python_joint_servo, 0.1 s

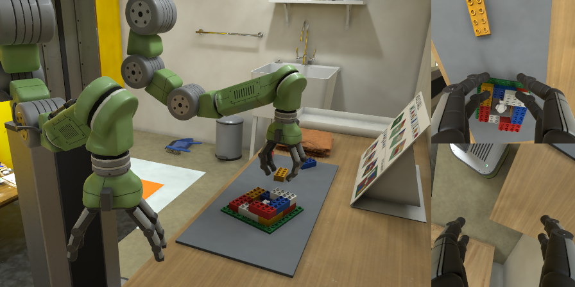R joints 14 -32 86 61 116 152 67, 431 -282 927, 0 0 -100, 82 57 0, 126, tips 18 -74 147, 18 74 147, -18 74 147, -18 -74 147. L joints 10 -13 63 63 121 147 -69, 488 269 887, 1 0 -100, 100 0 1, 46, tips 18 31 147, 18 -31 147, -18 -31 146, -18 31 147. Torso joints 712. Base. Camera 880 -659 1333, -52 78 -35, 83 56 2
right.servo_j([0.238, -0.564, 1.503, 1.060, 2.028, 2.661, 1.177])
right.gripper.move(0.126)
right.move_thumb(0.018, -0.074, 0.147)
right.move_index(0.018, 0.074, 0.147)
right.move_middle(-0.018, 0.074, 0.147)
right.move_ring(-0.018, -0.074, 0.147)
left.servo_j([0.175, -0.221, 1.097, 1.094, 2.109, 2.567, -1.211])
left.gripper.move(0.046)
left.move_thumb(0.018, 0.031, 0.147)
left.move_index(0.018, -0.031, 0.147)
left.move_middle(-0.018, -0.031, 0.146)
left.move_ring(-0.018, 0.031, 0.147)
torso.move(0.712)
base.move(0.000, 0.000, 0.000)

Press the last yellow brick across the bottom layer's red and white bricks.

right.servo_j([0.237, -0.563, 1.501, 1.060, 2.028, 2.660, 1.178])
left.servo_j([0.307, -0.257, 1.127, 1.093, 2.100, 2.570, -1.272])
left.move_thumb(0.018, 0.030, 0.147)
left.move_middle(-0.018, -0.032, 0.146)
left.move_ring(-0.018, 0.031, 0.146)
